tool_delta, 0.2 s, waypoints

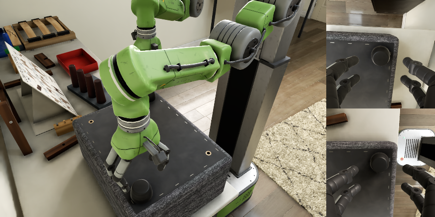R -52 454 731, 0 100 0, 81 0 59, 75, tips 18 -46 146, 18 46 147, -18 46 147, -18 -45 147. L -54 455 329, 0 100 0, -80 0 -59, 75, tips 18 46 147, 18 -46 147, -18 -46 147, -18 46 147. Base. Camera 744, 0 64 77, 100 0 0

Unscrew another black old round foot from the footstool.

R504499571500500500484t500509500i500492500m500492500r500508500 L499499571500499500484t500492500i500509500m500509500r500491500 B499501500
